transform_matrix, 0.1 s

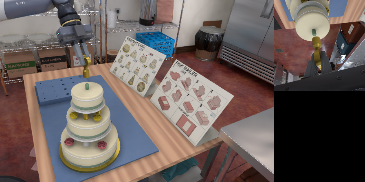R 579 -188 1199, 15 -55 -82, 97 25 1, 11. Base. Camera 410 -829 1502, 44 72 -53, 88 -47 9
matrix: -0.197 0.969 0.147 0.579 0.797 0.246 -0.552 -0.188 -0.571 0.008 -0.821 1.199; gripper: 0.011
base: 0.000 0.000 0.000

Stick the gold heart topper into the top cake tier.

matrix: -0.197 0.969 0.150 0.579 0.793 0.248 -0.556 -0.194 -0.576 0.009 -0.817 1.193; gripper: 0.000
